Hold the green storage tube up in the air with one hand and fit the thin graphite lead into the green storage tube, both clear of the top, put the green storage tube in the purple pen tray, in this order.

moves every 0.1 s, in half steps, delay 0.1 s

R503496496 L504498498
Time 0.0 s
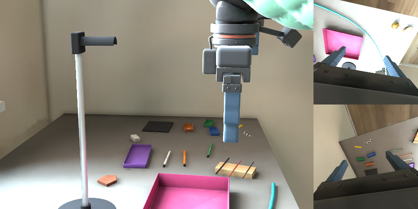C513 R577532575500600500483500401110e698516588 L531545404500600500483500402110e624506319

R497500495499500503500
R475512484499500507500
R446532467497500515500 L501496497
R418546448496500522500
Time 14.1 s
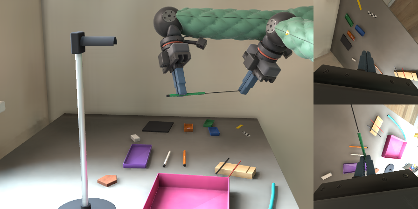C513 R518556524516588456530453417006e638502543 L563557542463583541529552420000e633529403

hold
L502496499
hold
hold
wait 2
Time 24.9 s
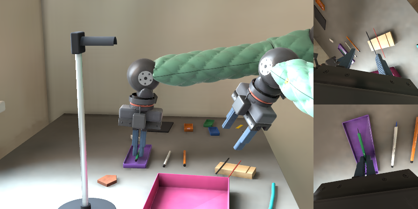C513 R488595512492600501599508492006e619517521 L547575489463583541529552420060e627561360

R507502501
R509504500
R511502499
hold
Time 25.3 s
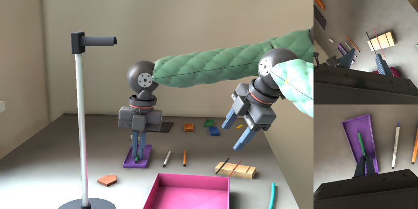C513 R488596512492600501599508493006e618517520 L547576490463583541529552420060e627561360

R509494500
hold
hold
hold
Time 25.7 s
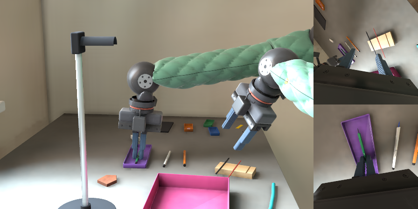C513 R488597512492600501599509493006e618517520 L547576490463583541529552420060e627561360

hold
R510494502
R511494503
hold
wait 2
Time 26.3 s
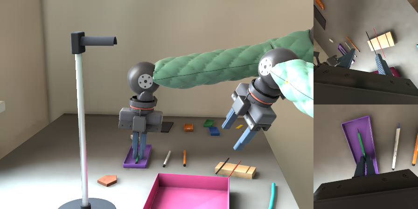C513 R488597513492600501599509493006e619517520 L547576489463583541529552420060e627561360

R508494498498500501510
R508494498498500501509
R511494499500500500500
R511494499
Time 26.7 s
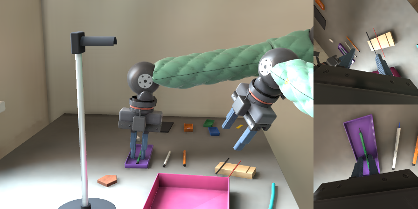C513 R488597513491600500599509493016e619517520 L547576489463583541529552420060e627561360

R509488500
R509476500
R509454500501500502540
R511430499501500502540
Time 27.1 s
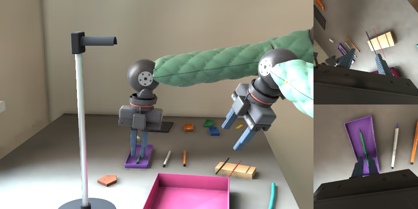C513 R488595513492600501599509493015e619517521 L547576489463583541529552420060e627561360

R509414500498500501540
R509412500498500501535
R508426498
R505448497
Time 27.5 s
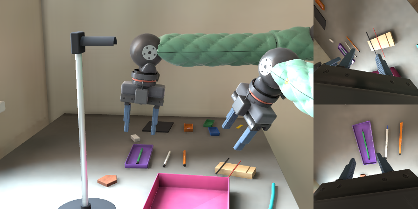C513 R490579513490600501599510493060e622517531 L547576490463583541529552420060e627561360

R504470498
hold
hold
hold
R504494500
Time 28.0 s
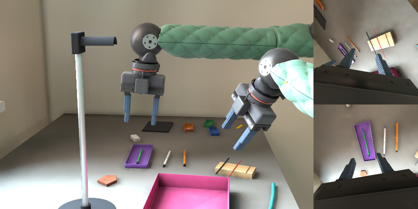C513 R490573513491600501599509493060e622516533 L547576490463583541529552420060e627561360

hold
hold
hold
hold
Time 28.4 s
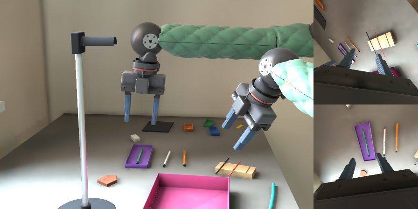C513 R490572513491600501599509493060e622516533 L547576490463583541529552420060e627561360

hold
hold
hold
hold
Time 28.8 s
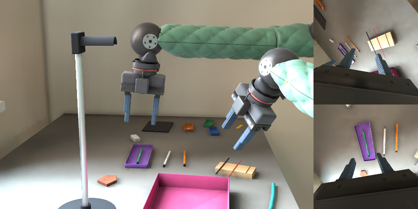C513 R490572513491600501599509493060e622516533 L547576490463583541529552420060e627561360

hold
hold
hold
hold
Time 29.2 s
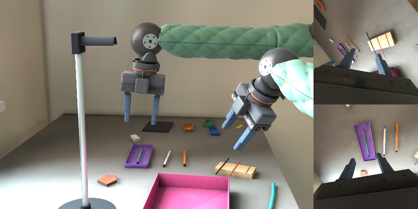C513 R490572513491600501599509493060e622516533 L547576490463583541529552420060e627561360

done
